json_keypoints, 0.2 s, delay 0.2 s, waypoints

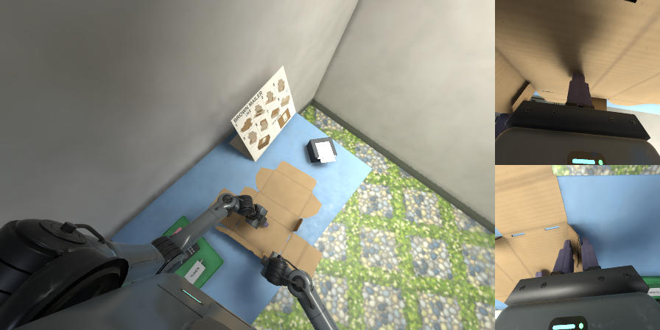R 171 -107 861, 1 -1 -100, -100 8 -1, 19. L 309 -14 820, -3 -54 -84, 100 -8 2, 0. Base. Camera 209 27 1775, 32 18 -93, 49 -87 0
{"right": {"points": [170.6, -106.4, 980.8, 190.9, -108.8, 860.9, 151.6, -105.7, 860.6]}, "left": {"points": [311.9, 50.6, 921.1, 318.7, -15.1, 820.4, 298.8, -13.6, 820.1]}, "base": [0.0, 0.0, 0.000]}

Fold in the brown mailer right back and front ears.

{"right": {"points": [169.6, -107.0, 979.9, 179.6, -108.4, 859.9, 159.6, -106.9, 859.9]}, "left": {"points": [305.5, 53.2, 909.5, 311.6, -10.3, 807.3, 291.4, -8.8, 807.2]}, "base": [0.0, -0.1, 0.000]}
